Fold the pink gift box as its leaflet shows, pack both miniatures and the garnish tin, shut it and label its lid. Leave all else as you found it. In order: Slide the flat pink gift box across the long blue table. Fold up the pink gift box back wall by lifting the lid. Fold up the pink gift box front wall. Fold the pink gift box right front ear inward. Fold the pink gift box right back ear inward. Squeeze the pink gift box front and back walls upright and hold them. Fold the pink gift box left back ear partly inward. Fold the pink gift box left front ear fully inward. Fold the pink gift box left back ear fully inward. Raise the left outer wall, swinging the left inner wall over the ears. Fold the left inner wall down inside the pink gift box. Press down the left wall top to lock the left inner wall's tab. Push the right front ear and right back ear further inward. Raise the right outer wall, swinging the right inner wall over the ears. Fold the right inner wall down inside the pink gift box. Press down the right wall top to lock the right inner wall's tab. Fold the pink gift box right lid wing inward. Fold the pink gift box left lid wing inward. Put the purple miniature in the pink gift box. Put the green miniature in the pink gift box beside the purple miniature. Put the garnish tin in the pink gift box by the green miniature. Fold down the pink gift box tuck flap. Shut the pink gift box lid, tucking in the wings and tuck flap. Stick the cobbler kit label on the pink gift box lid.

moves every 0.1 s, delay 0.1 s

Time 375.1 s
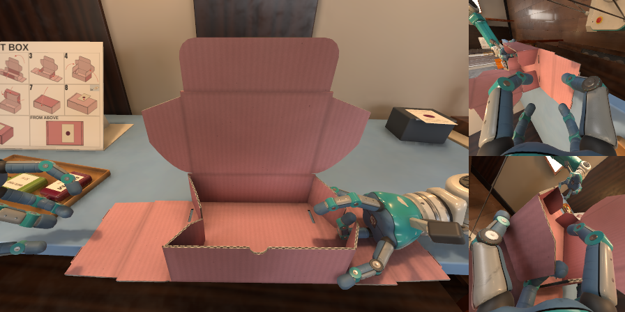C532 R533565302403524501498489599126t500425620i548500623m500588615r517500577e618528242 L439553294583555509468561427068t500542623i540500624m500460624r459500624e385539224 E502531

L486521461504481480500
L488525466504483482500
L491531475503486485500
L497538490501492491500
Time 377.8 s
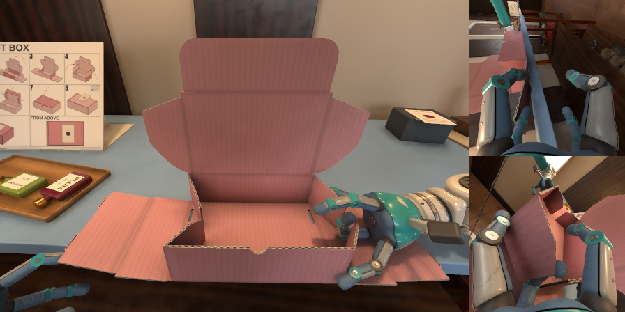C532 R533565303403524501498489599126t500425620i548500623m500588615r517500577e618528242 L445574281591530531503568427079t500546623i546500623m500454623r453500623e404546196 E502531

L499479504498517508500
L500482505499517508500
L500484505499517507500
L501486504499516506500
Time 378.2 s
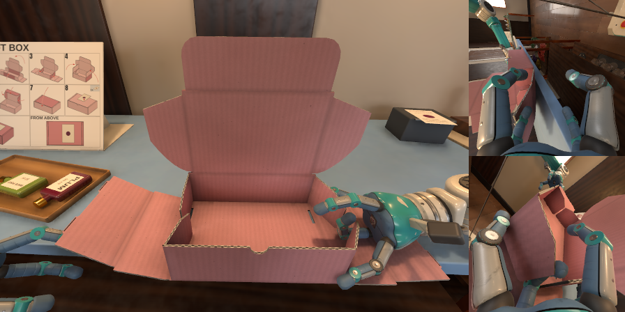C532 R533565302403524501498489599126t500425620i548500623m500589615r517500577e618528242 L445566282591541507476565428079t500546623i546500623m500454623r453500623e394544209 E502531

L501491503500510504500
L501496502500504502500
hold
Lm500498499
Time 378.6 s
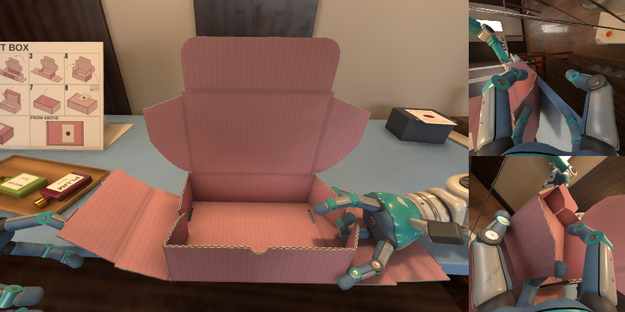C532 R533565302403524501498489599126t500425620i548500623m500589615r517500577e618528242 L445563283589545495464563431079t500546623i546500623m500454623r453500623e391543214 E502531

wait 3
L501499500m500498500
hold
hold
L505492513500506501500
L508485526500511501500m500499501
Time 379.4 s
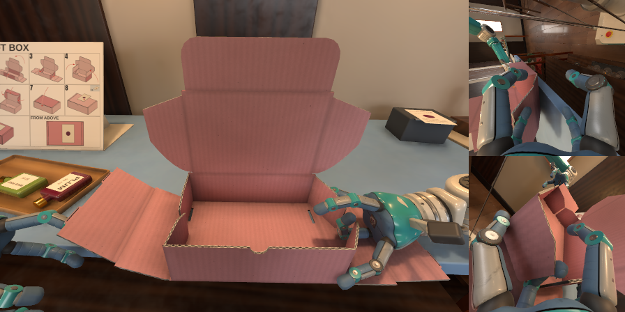C532 R533565303403524501498488599126t500425620i548500623m500589615r517500577e618528242 L445563283589545494463563431079t500546623i546500623m500453623r453500623e391543218 E502531

L508486534500508500500
L508491535500501499500
L510492532500492498500
L514491529500487497500m500498500
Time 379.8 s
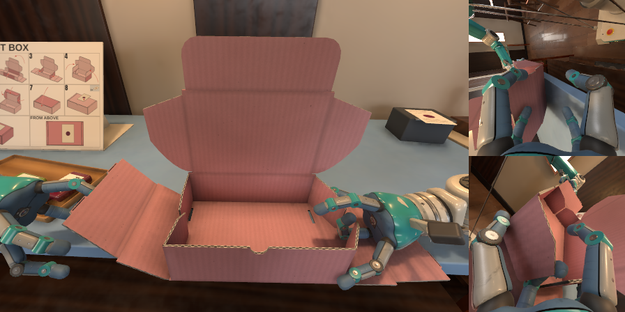C532 R533565302403524501498489599126t500425620i548500623m500589614r517500577e618528242 L448559295588545487458563435079t500546623i546500623m500454623r453500623e392542232 E502531

L521487518500490494500e518508504
L528484509500496492500m500497500e521509503
L532484503500499492500
L534486500500500494500
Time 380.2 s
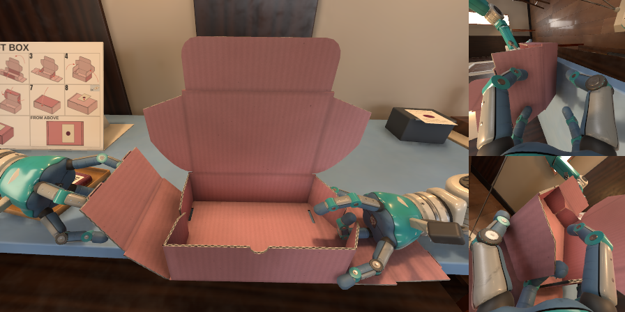C532 R533565302403524501498489599126t500425620i548500623m500589614r517500577e618528242 L458553304593537498473566430078t500546623i546500623m500454623r453500623e401545235 E502531

L535489499500500500500m500497500
L535491499500500507500
L528495500500500512500
L520498500500500516500
